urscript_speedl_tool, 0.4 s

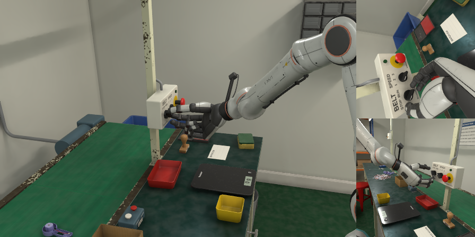R -25 472 1139, -99 0 14, 9 78 63, 43, tips 22 34 177, 33 96 179, 9 99 178, -14 57 94, -30 55 84. Camera 1464, -1 39 92, 100 3 0

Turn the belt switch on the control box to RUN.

speedl(in_tool([0.004, 0.002, 0.022, 0.00, 0.00, 0.00]), a=5)
rq_move(201)
set_thumb([-0.002, 0.018, -0.001])
set_index([0.000, -0.006, -0.002])
set_middle([0.000, -0.016, 0.000])
set_ring([0.000, 0.000, 0.000])
set_little([0.000, 0.000, 0.000])
